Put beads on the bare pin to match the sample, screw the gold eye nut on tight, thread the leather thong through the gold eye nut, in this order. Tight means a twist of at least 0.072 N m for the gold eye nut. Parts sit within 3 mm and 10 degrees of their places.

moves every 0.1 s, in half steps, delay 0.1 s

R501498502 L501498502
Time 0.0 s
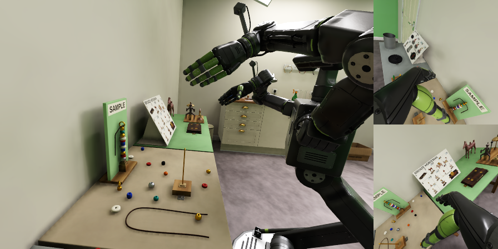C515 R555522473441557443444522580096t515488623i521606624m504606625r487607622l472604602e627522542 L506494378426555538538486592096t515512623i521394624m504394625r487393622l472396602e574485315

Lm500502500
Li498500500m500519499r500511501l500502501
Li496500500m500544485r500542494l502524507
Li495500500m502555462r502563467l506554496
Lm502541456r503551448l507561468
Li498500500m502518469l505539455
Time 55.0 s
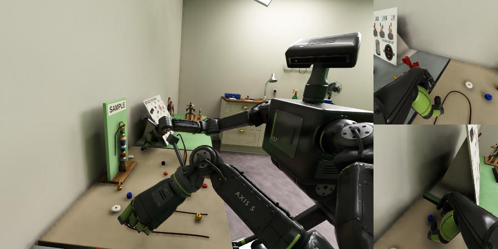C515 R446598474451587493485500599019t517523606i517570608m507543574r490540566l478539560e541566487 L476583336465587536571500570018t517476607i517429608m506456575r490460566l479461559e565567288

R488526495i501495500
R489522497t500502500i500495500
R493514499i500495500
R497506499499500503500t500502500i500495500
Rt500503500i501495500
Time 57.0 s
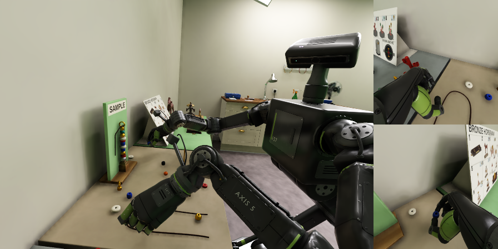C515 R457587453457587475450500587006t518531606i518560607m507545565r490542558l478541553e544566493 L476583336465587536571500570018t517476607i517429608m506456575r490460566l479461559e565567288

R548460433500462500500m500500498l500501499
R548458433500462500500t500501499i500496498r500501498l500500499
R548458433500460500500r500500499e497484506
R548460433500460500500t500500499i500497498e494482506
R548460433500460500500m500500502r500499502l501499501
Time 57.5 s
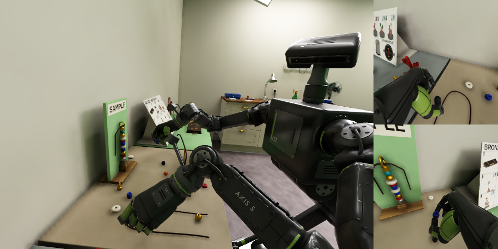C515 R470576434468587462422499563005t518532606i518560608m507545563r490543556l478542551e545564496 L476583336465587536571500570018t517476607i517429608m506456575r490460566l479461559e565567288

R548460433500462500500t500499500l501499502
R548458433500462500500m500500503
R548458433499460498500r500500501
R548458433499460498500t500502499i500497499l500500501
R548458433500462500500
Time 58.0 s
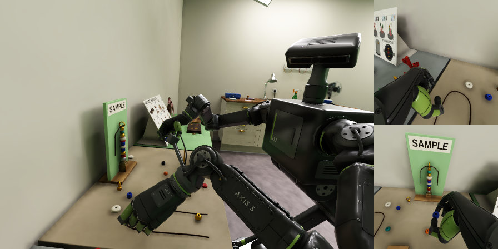C515 R483566416484587453405500532007t518530606i518560607m507545566r490542558l478541553e541561493 L476583336465587536571500570018t517476607i517429608m506456575r490460566l479461559e565567289

R549462430500462500500
R547466431500462500500e479484473
R546478434498462501500e483488473
R544490438498466501500
R535500451500474500500
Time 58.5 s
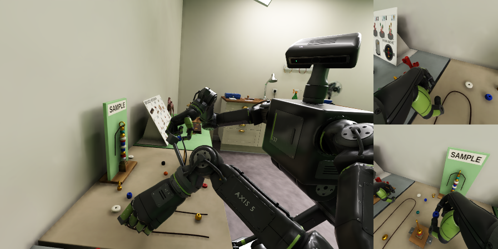C515 R496558397501587450400500497006t518531606i518560607m507545566r490542559l478541554e536557486 L476583336465587536571500570018t517476607i517429608m506456575r490460566l479461559e565567289

R522502470500484500500
R511502487500492500500
R504500498
hold
hold
hold
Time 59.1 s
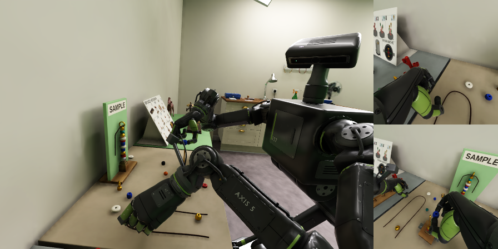C515 R500559391506587451401500487006t518531606i518560607m507545566r490542559l478541554e535557482 L476583336465587536571500570018t517476607i517429608m506456575r490460566l479461559e565567289

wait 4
R504498495
R505498488
R505500484
R503504485
R503512489
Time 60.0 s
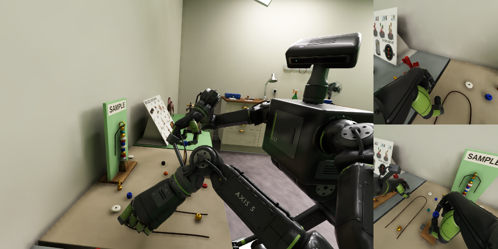C515 R501559389506587451401500487006t518531606i518560607m507545566r490542559l478541554e534558480 L476583336465587536571500570018t517476607i517429608m506456575r490460566l479461559e565567288

R503520496
R502524499
R501526502
R501520502
R502512504
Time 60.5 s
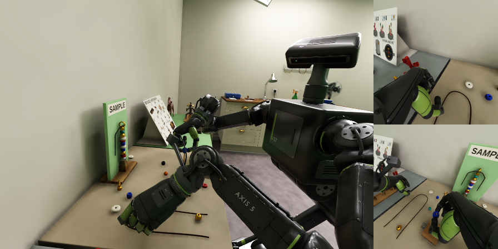C515 R501565388506587451401500487006t518531606i518560607m507545566r490542559l478541554e535561480 L476583336465587536571500570018t517476607i517429608m506456575r490460566l479461559e565567288

R504506503
hold
hold
hold
R501508502
R501520502
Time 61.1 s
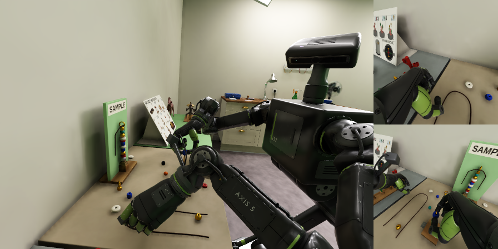C515 R501567388506587451401500487006t518531606i518560607m507545566r490542559l478541554e536562480 L476583336465587536571500570018t517476607i517429608m506456575r490460566l479461559e565567289

R501542502
R501558502
R501562502
R501558502i501498499r500500501
R503540501t500501500i500499500r500500501e515516510
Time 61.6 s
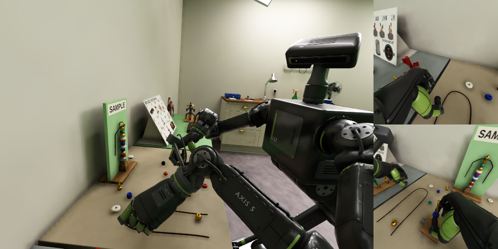C515 R501580388506587451401500487006t518531606i518560607m507545566r490542559l478541554e540569482 L476583336465587536571500570018t517476607i517429608m506456575r490460566l479461559e565567289

R501522502t500499500i500501500r500500499
R501508502t500496501i499503500r500500499
Rt500494501i500505499
Rt499492501i499509500m500499504r500499503l500499502
Rt499496499i499506500m500499505r500499505l501498503
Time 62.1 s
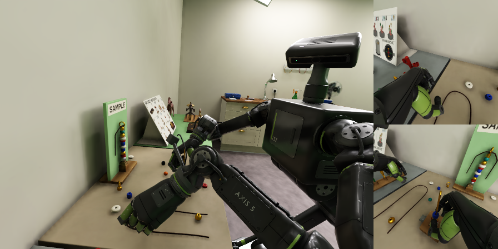C515 R501585388506587451401500487013t518526607i518564607m507545566r490542558l478541554e542571483 L476583336465587536571500570018t517476607i517429608m506456575r490460566l479461559e565567289

Rt499499499m500500505
Rt500501499m500500504r499500503l501499503
R501494511r500500502
R499490523r500500502
R495486546r500500502l500500501
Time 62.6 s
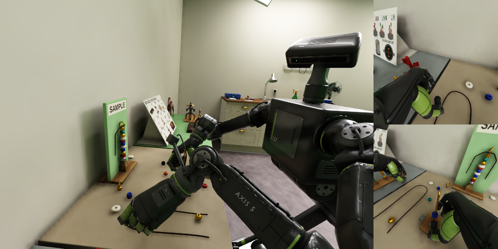C515 R501584389506587451401500487017t517524606i517569608m507544573r490541564l479538558e542571484 L476583336465587536571500570018t517476607i517429608m506456575r490460566l479461559e565567289

R492486566502498499500t500498500i500502500m500500501
R488490584507496501500l500501501
R485496594510496501500
R482502601513496502500
R483508603514496501500
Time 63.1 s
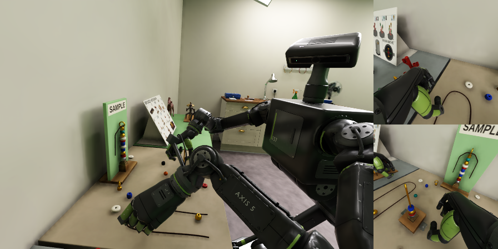C515 R497583409507589456401500484020t517522606i517571608m507544574r490541566l479539559e548567498 L476583336465587536571500570018t517476607i517429608m506456575r490460566l479461559e565567289

R481508604515496503500
R481510604515496503500e541468555
R480510602515494503500e540470549
R475508593515494503500e531474536
R459508575515496503500
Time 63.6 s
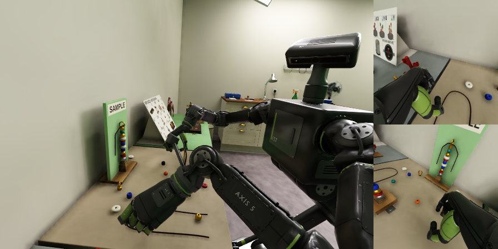C515 R491586437506595469402500480020t517522606i517571608m507544574r490541566l479539559e559559513 L476583336465587536571500570018t517476607i517429608m506456575r490460566l479461559e565567288

R437508552515496503500
R417508527515496503500
R401508510514496504500
R396508502514494504500
R395508500516496505500
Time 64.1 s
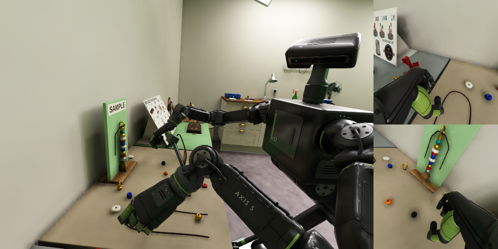C515 R470589448505598482403501476020t517522606i517571608m507544574r490541566l479539559e553557509 L476583336465587536571500570018t517476607i517429608m506456575r490460566l479461559e565567289

R395506500517496507500
R395508500515496508500
R402514501515496506500
R413518499513496507500
R437520498510498506500
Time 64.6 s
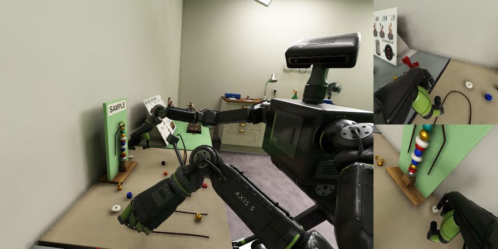C515 R443593449502600496404501471020t517522606i517571608m507544574r490541566l479539559e536554488 L476583336465587536571500570018t517476607i517429608m506456575r490460566l479461559e565567288

R463516499507500505500
R486508499504500503500
hold
hold
hold
hold
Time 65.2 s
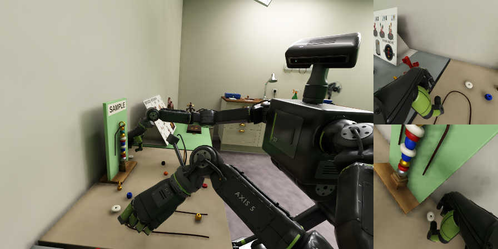C515 R436596448500600500405500470020t517522606i517571608m507544574r490541566l479539559e531551477 L476583336465587536571500570018t517476607i517429608m506456575r490460566l479461559e565567288

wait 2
R501506502
R500514500t500505500i500495500
R499524498
R499530498i500495500
R500528500t500502500i500495500
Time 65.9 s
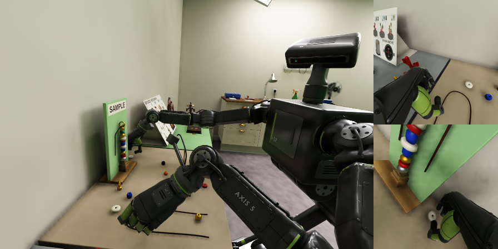C515 R435599448500600500405500470015t517525606i517568608m507544574r490541566l479539559e531552476 L476583336465587536571500570018t517476607i517429608m506456575r490460566l479461559e565567288

R501520502t500502500i500495500
Rt500499500i500499500
R503504501t500500499i500499499m500500499
Rt501503499i501497498m500500497r500500497l500500498
Rt501504499i501495498
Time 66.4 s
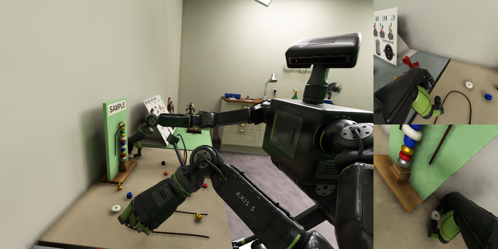C515 R435604448500600500405500470013t517526606i518565607m507544574r490541566l479539559e531554474 L476583336465587536571500570018t517476607i517429608m506456575r490460566l479461559e565567288

Rt501505498i501494498m500500497r500500497l501500497
Rt500505498i501493498m500500497r500500497
R503498501m500500497l501501498
R504490500m500500497r500500497l500500498
R508480502
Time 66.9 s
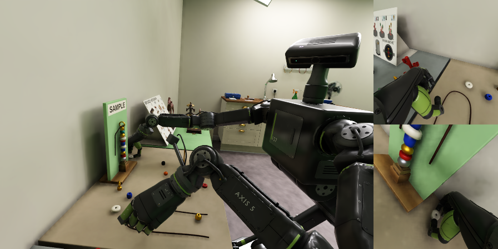C515 R435604448500600500405500470011t518528606i518565608m507544569r490541562l479540556e531554474 L476583336465587536571500570018t517476607i517429608m506456575r490460566l479461559e565567288

R524466510m500500497r500500497l500500498e511492542
R545458516
R571460525m500500497r500501497l500501498
R590468531
R599470535
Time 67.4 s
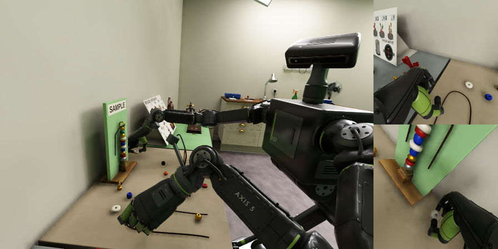C515 R443596451500600500405500470011t518528606i518565608m507544565r490541558l479540553e536554488 L476583336465587536571500570018t517476607i517429608m506456575r490460566l479461559e565567288

R600468532m500501498r499501499l500501499
R595466519
R585466502
R570462474501498497500
R555456445
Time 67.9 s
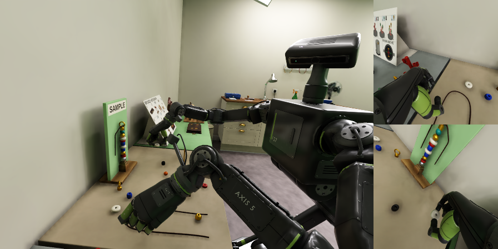C515 R468588457499600500404499470012t518528606i518565608m507545563r490542556l478541552e551554509 L476583337465587536571500570018t517476607i517429608m506456575r490460566l479461559e565567288

R544450422
R539450413e466484471
R538450411
R541450412
R541452412
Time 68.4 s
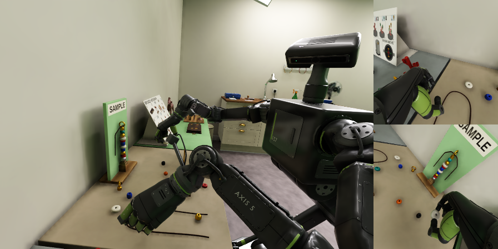C515 R480576438500600500405500470012t518528606i518565608m507545562r490542556l478541552e546551504 L476583336465587536571500570018t517476607i517429608m506456575r490460566l479461559e565567289

R539452413
R539452413
R537452414
R537456414
R538462415
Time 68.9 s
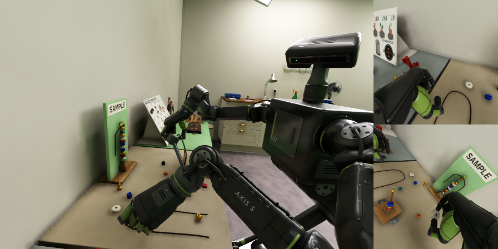C515 R490563414500600500405500470012t518528606i518565608m507545562r490542556l478541552e534546488 L476583336465587536571500570018t517476607i517429608m506456575r490460566l479461559e565567289

R537476421
R531490431e479482441
R522498449
R515500469500498500500
R508502489
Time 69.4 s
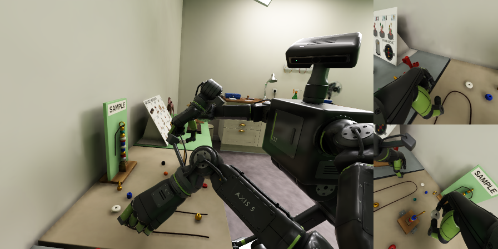C515 R498558394500600500405500470012t518528606i518565608m507545562r490542556l478541552e528541472 L476584336465587536571500570018t517476607i517429608m506456575r490460566l479461559e565567289

R504500498
hold
hold
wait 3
R504496498
R505496493
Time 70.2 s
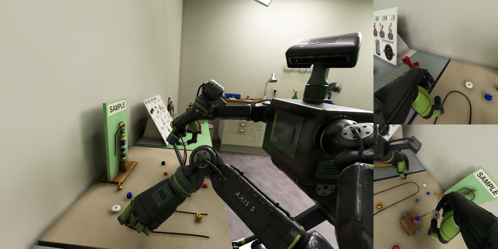C515 R499559392500600500405500469012t518528606i518565608m507545562r490542556l478541552e527541470 L476583336465587536571500570018t517476607i517429608m506456575r490460566l479461559e565567289

R507498487
R508502485
R506508490
R503514496
R503520501
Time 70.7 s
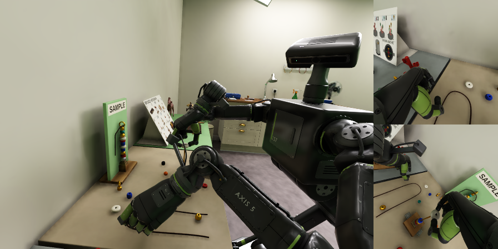C515 R500559389500600500405500469012t518528606i518565608m507545562r490542556l478541552e527541467 L476583336465587536571500570018t517476607i517429608m506456575r490460566l479461559e565567288

R503520501t498504498i501492496r500501499l500500499
R503516501
R501510502
hold
R502500504
